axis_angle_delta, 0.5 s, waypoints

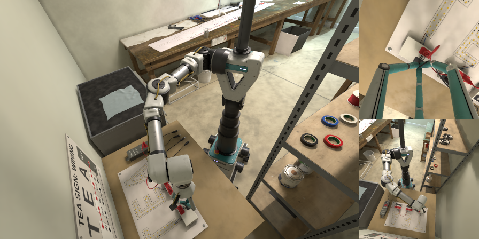R 687 16 63, 5 2 -100, -44 -90 -4, 2, tips 0 -7 197, 6 4 198, -7 4 198. Base. Camera 860 178 835, -56 -42 -72, -50 86 -11

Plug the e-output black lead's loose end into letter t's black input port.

position: 0.0 0.0 1.0; rotation: 0.90 -0.41 -0.12 0.1; gripper: 3.4; thumb: 0.0 -1.5 0.2; index: 1.9 0.9 0.2; middle: -1.2 0.6 0.1
base: 0.0 0.0 0.0
